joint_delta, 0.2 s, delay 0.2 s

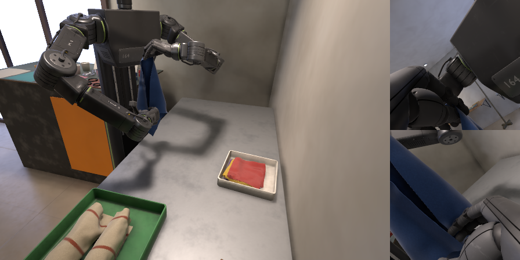R joints 71 41 -116 86 -14 75 138, 308 -102 1009, -97 20 -17, 20 98 -3, 30, tips 13 18 104, 17 61 106, 3 61 105, -10 61 102, -23 63 92. L joints 58 21 -61 103 147 -77 -64, 284 -58 1222, -68 -42 -61, 46 41 -79, 0, tips 11 -41 104, 20 -43 106, 1 -41 106, -10 -38 102, -23 -39 92. Torso joints 851. Base. Camera 1053 -570 1383, -61 63 -48, 71 70 3

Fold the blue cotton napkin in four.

R496507497522495482498499t500500500i500499500m500500500r500500500l500500500 Lt505476488i496516493m503509495 B500500500
